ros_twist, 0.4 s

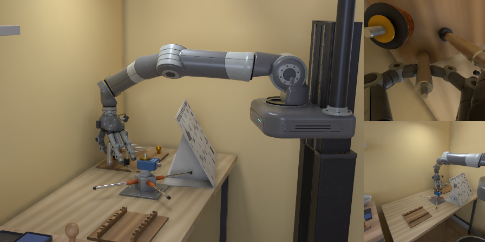R 676 -373 60, 0 0 -100, -67 74 0, 18, tips 0 -23 157, 30 112 167, 0 18 159, -30 108 170. Base. Camera 546 1617 656, -8 -97 -22, -100 8 2

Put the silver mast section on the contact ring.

twist: {linear: {x: 0.000, y: 0.000, z: 0.039}, angular: {x: 0.00, y: 0.00, z: 0.02}}
gripper: {position: 0.003}
thumb: {thumb_x: 0.000, thumb_y: 0.000, thumb_z: 0.000}
index: {index_x: 0.000, index_y: -0.018, index_z: 0.010}
middle: {middle_x: 0.000, middle_y: 0.000, middle_z: 0.000}
ring: {ring_x: 0.000, ring_y: -0.004, ring_z: 0.003}
cmd_vel: {linear: {x: 0.000, y: 0.000}, angular: {z: 0.000}}
